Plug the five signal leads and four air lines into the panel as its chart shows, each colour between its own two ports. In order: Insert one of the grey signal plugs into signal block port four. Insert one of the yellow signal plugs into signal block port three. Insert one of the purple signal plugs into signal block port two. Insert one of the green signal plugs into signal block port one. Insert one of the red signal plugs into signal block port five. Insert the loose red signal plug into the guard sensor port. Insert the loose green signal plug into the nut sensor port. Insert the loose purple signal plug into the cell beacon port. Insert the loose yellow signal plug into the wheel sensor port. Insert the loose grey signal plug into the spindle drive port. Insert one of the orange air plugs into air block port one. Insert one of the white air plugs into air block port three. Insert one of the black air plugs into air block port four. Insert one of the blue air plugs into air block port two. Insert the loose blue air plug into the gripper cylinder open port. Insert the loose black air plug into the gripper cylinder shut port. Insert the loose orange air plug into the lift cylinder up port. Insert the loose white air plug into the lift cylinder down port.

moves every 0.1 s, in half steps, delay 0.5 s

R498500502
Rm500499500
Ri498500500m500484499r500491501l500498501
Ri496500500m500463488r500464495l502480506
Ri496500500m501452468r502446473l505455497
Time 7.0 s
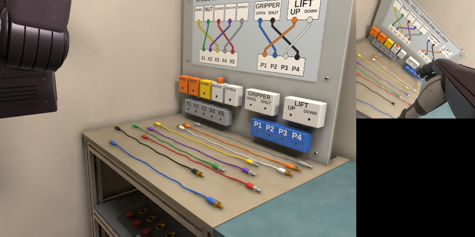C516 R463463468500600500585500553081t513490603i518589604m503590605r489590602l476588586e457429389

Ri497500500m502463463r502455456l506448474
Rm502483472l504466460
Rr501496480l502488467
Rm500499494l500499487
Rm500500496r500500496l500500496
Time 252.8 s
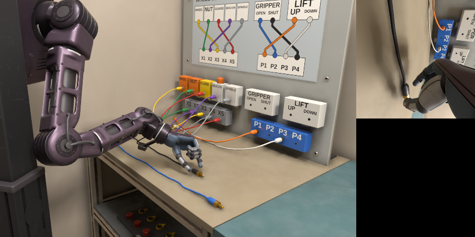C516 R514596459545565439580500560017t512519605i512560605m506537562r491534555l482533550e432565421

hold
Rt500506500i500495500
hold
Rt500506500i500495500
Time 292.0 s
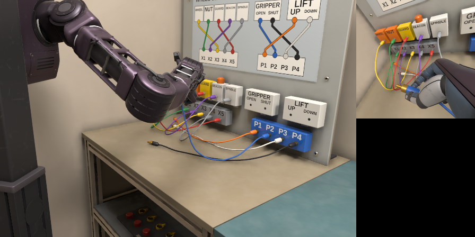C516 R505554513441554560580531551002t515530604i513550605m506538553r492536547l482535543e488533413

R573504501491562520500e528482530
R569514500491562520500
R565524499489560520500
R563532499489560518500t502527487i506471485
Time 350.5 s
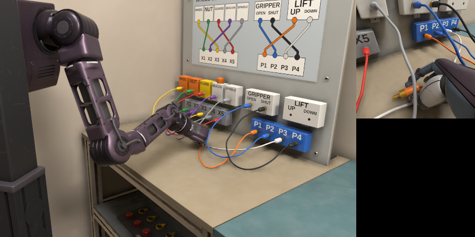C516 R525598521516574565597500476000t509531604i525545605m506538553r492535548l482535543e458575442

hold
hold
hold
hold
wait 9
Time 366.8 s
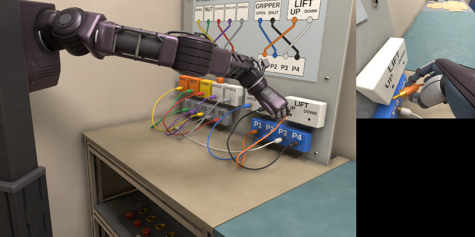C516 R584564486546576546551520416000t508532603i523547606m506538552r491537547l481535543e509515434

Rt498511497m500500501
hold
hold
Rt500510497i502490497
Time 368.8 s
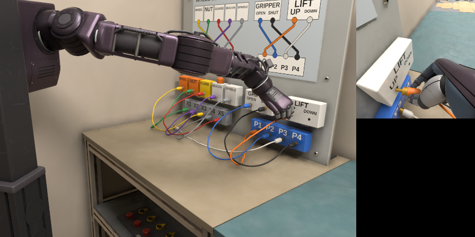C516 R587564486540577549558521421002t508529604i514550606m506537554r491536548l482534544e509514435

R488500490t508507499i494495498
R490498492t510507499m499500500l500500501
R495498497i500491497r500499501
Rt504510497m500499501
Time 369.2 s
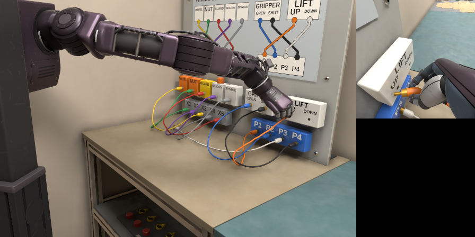C516 R587564486540577550558521421000t506531603i521547605m506537553r492536547l481535543e509515434

hold
Rt500510497m500500501l501499500
hold
hold
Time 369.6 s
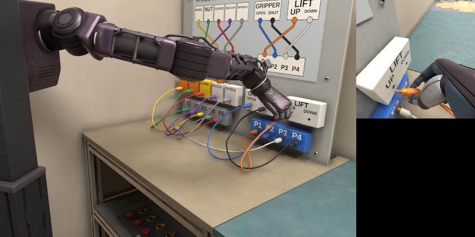C516 R585564485540577550558521421004t510528605i513550606m505538553r492537547l481535543e508517432

hold
Rt500510497i502490497
hold
hold
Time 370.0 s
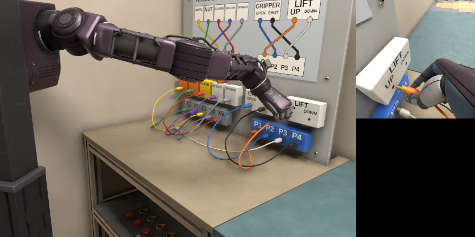C516 R585564485540577549558520421003t511528605i513550606m505537554r492536548l482535544e508517432

hold
hold
hold
hold
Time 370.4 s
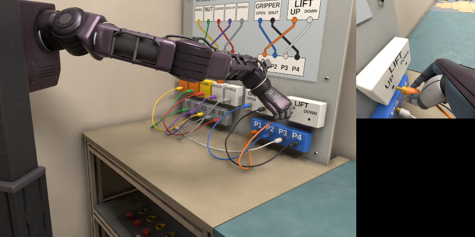C516 R585564485540577550558520421003t509528604i513550606m505537554r492535548l482534543e508517432

hold
hold
R498498502498506500500
R498498502498512500500
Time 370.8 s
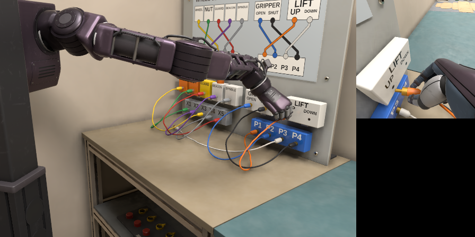C516 R585564485540577550558520421003t508528604i514550606m505537554r492535548l482534543e508517432

R498498502500514500500
R498498502500514500500
R498498500500510500500
hold
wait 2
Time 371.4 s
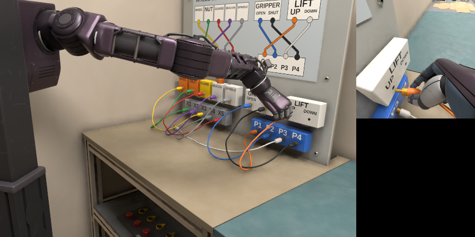C516 R586564485542578547554520418003t508528604i514550606m505537554r492535548l482534543e509515434

hold
hold
hold
hold
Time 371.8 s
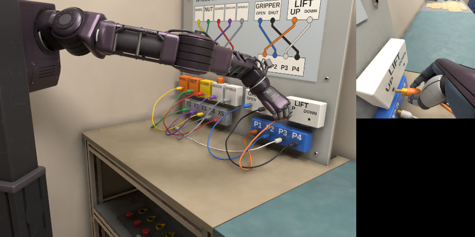C516 R586564485545577545549520415003t508529604i514550606m505537554r492535548l482534543e510513436

R498496500
R503496504
R505496505
R503498506
R501498508
R501498508
R501496506t504509497i501489496
Rt505511497i502487495
Rt506512497i502486495m500500499r500501499l500501500
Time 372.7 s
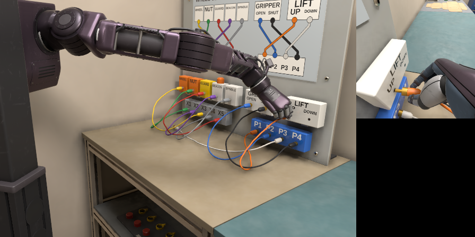C516 R587564486545577545549520415003t508529604i514550606m505537554r492535548l482534543e510511437

Rt506515496i502485494
Rt506516495i502484494l500501499
Rt507516494i503483493
Rt507517494i503483493
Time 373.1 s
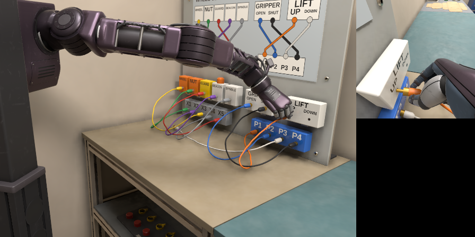C516 R587564486545578544549520415002t506529604i513550606m505537554r492535548l482534543e511509439

Rt507516495
Rt508510497i496489495
Rt510506499i499493497
Rt511508499l500500501
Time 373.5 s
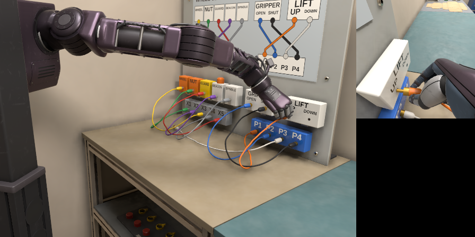C516 R587564486545578544549520415000t506530604i514549606m505537553r492536547l482535543e511509439

Rt511510498i500492497m500500501
Rt510511497i501491497
Rt510514496i502489496m500501500
Rt509516495i502487495
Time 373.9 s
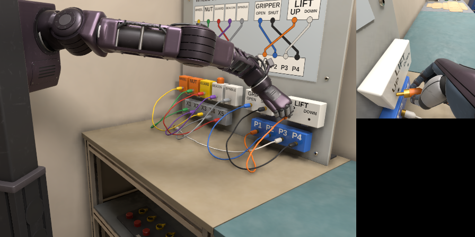C516 R587563487545578545549520415001t504530603i514548605m505537553r492536547l482535543e511509439

R498500498t510517494i502485494m500500499l500500499
R495500495t510518494i502483494
R493500493t510517495i502485495
R492500491t508512497i502489497
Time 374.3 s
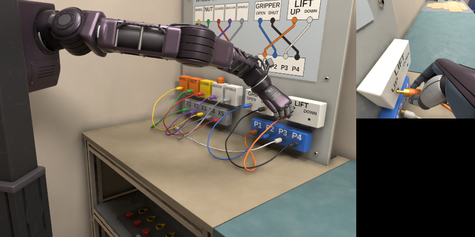C516 R587563487545578545549520415002t506528604i514549605m505537554r492536547l481535543e511509439

R493500493t504509498i502491497
Rt502509498m500500501l501499501
Rt500509497
Rr500499501
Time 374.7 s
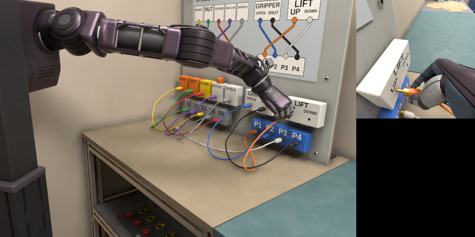C516 R587564486545577545549520415003t509529604i513550606m505538553r492536547l481535543e510511437

hold
hold
hold
hold
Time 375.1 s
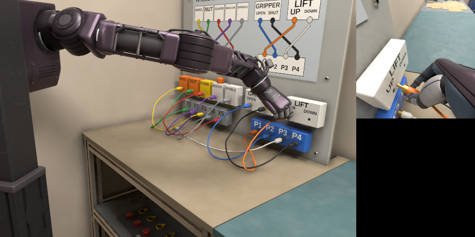C516 R586564485545577545549520415004t512528605i514550606m505538553r492536547l482535543e510513436

hold
hold
R496498503
R495498505
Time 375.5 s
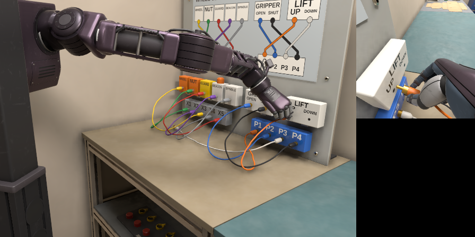C516 R586564485545577545549520415003t510528604i514550606m505538553r492535548l482534543e510513436

R493500505t501510498i501490497m500500501
R493500505
R497500507
R501498508
R503498508
R503498506
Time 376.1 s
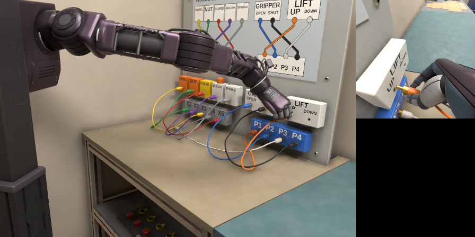C516 R586564486545577545549520415003t510528605i514550606m505538554r492535548l482534543e510513437

hold
Rt503511497i501488496m500500499
Rt504512496i502486495r500501499
Rt504514495i502485494
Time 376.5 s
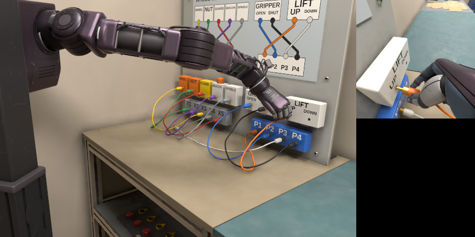C516 R586564487545578545549520415003t508528605i514550606m505538554r492535548l482534543e511510439

Rt505515495i503483494m500500499l500501499
Rt505517494i503481492
R496498499
R493498497
